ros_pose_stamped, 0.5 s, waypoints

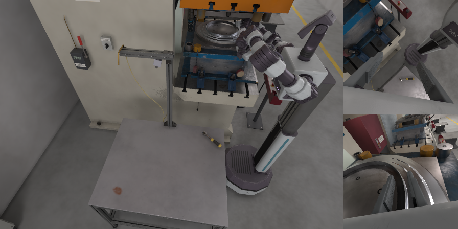R 297 -980 1281, 28 -88 -38, -95 -31 3, 31. L 338 -115 1382, -32 -37 -87, -54 83 -15, 88. Camera 670 1063 2118, 9 -65 -75, -99 -14 0
right_pose: {position: {x: 0.2973, y: -0.9801, z: 1.2810}, orientation: {x: 0.676, y: -0.480, z: 0.445, w: 0.337}}
right_gripper: {position: 0.0310}
left_pose: {position: {x: 0.3375, y: -0.1151, z: 1.3824}, orientation: {x: 0.257, y: -0.933, z: 0.140, w: 0.211}}
left_gripper: {position: 0.0881}

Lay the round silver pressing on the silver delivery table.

right_pose: {position: {x: 0.2965, y: -0.9877, z: 1.2706}, orientation: {x: 0.675, y: -0.481, z: 0.455, w: 0.325}}
right_gripper: {position: 0.0330}
left_pose: {position: {x: 0.3379, y: -0.1147, z: 1.3824}, orientation: {x: 0.257, y: -0.933, z: 0.140, w: 0.211}}
